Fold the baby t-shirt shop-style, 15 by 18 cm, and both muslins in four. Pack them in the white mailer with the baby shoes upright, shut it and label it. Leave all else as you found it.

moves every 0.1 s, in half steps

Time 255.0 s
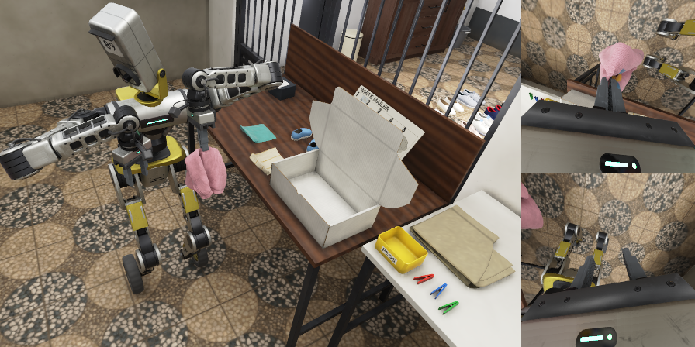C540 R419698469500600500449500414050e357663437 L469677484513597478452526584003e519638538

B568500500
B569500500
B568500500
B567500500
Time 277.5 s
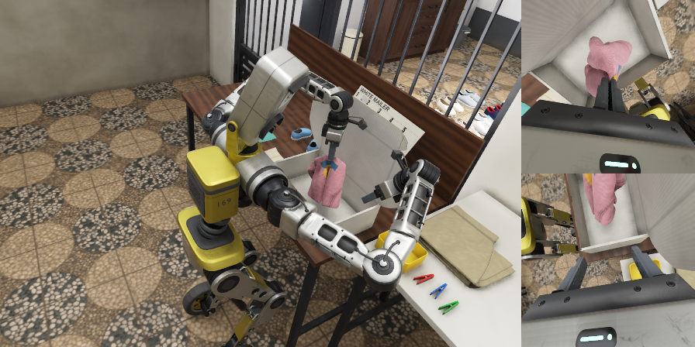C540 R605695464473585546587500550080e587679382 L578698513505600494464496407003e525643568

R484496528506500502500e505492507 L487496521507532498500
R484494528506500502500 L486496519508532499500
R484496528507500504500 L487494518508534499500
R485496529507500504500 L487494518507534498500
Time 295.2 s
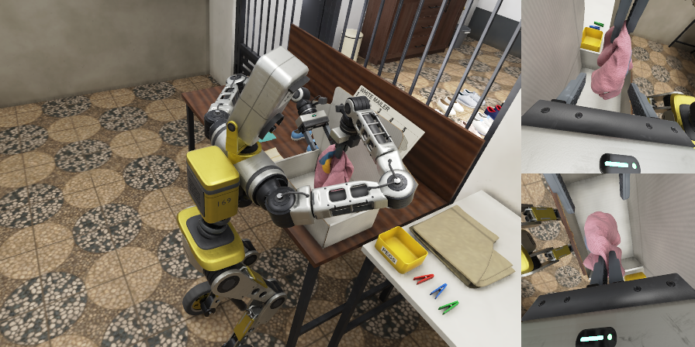C540 R582689504499598518586492550005e601655428 L572696523543553426414500450076e488681601

L493568515
L494550510
L498522506
L500504500
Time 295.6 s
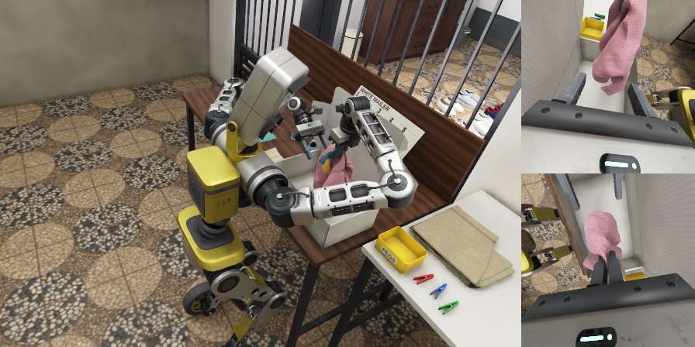C540 R582689504499598518586492550005e601655428 L571706526543553427414500450076e485685601

hold
hold
L500500500
hold
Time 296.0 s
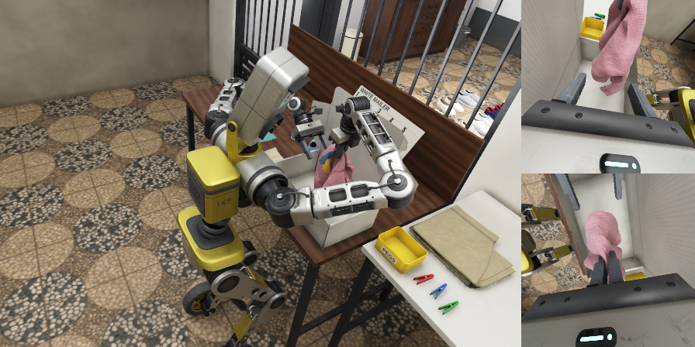C540 R582689504499598518586492550005e601655428 L571706525543553427414500450076e485685601

hold
hold
L496488486510500506496
L495480472518500510482
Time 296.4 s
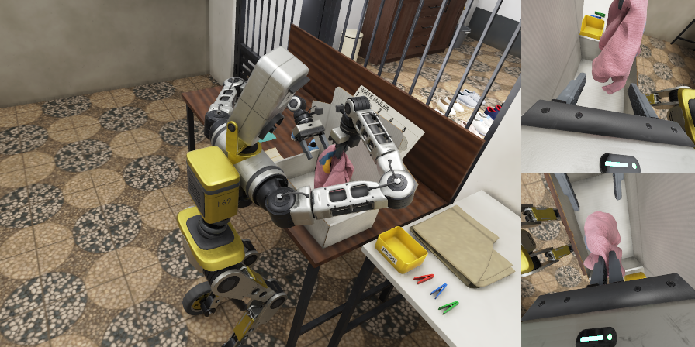C540 R582689505499598518586492550005e601655428 L571705524542556428414500450072e487683601

L502490470515500507500
L510506477
L508508488
hold
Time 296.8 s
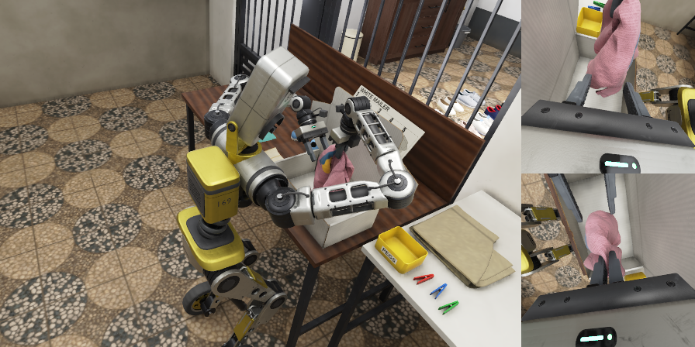C540 R582689504499598518586492550005e601655428 L572705519540562432414500450058e493680600

hold
L500500500500500500484
hold
hold
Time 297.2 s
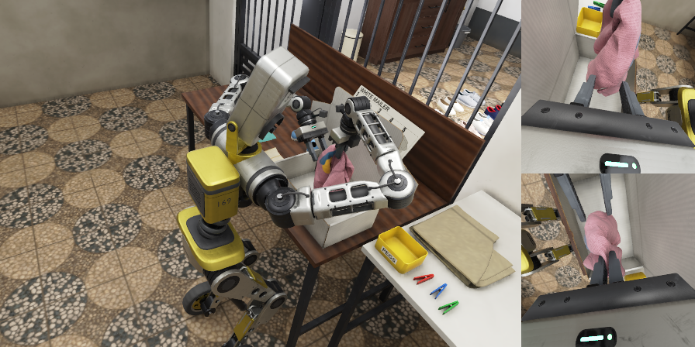C540 R582689504499598518586492550005e601655428 L572705519540562432414500450044e493680600

hold
hold
hold
hold
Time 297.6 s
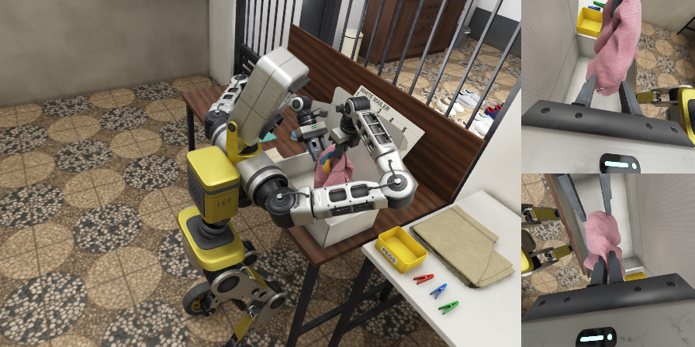C540 R582689504499598518586492550005e601655428 L572705519540562432414500450042e493680600

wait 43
L500500500500500500490
L500500500500500500490
L500500500500500500492
hold
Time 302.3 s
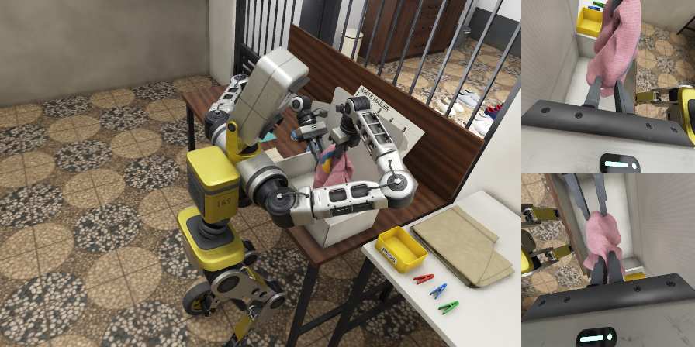C540 R582689504499598518586492550005e601655428 L572705519540562432414500450024e493680600

hold
hold
L500500500500500500492
hold
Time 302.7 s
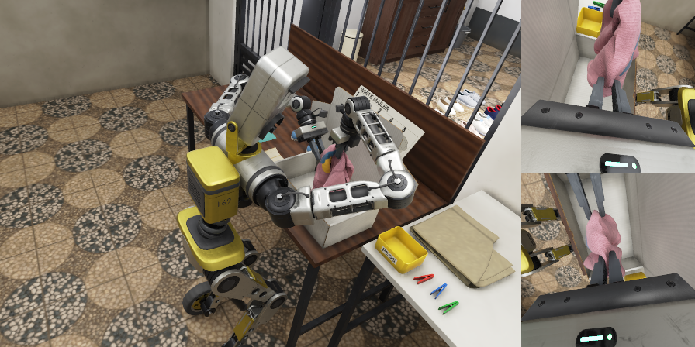C540 R582689504499598518586492550005e601655428 L572705519540562432414500450016e493680600

hold
hold
L500500500500500500493
hold
